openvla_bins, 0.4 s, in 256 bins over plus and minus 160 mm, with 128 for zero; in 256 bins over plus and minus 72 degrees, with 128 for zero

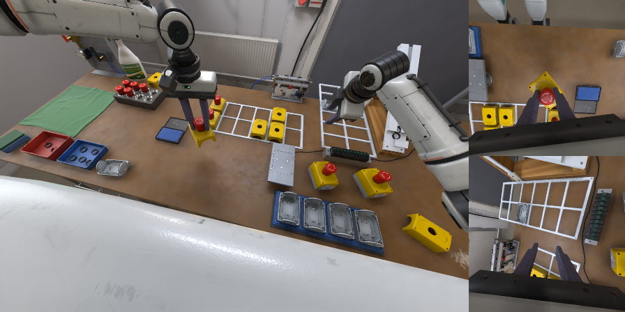R 361 -156 588, 17 10 98, -16 98 -7, 46. L -111 -99 506, 0 55 84, -100 -5 3, 35. Base. Head 13 57. Camera 547, 0 -54 -84

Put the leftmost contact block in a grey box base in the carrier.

138 195 108 88 116 137 92 128 128 128 128 128 128 51 128 128 128 128 128
